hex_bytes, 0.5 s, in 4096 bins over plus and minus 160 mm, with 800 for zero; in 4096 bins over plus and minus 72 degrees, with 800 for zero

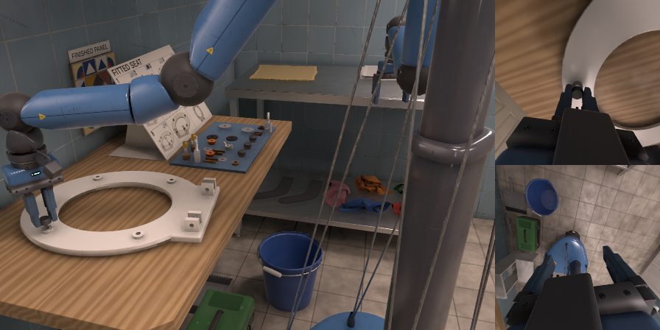R 465 398 1353, 0 100 0, 99 0 13, 94. L -427 456 742, 0 100 0, 75 0 67, 22. Base. Camera 509, -1 42 91, 100 2 0

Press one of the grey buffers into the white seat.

80080080080080080000080A7FD8FE8097F6800FFF800800800
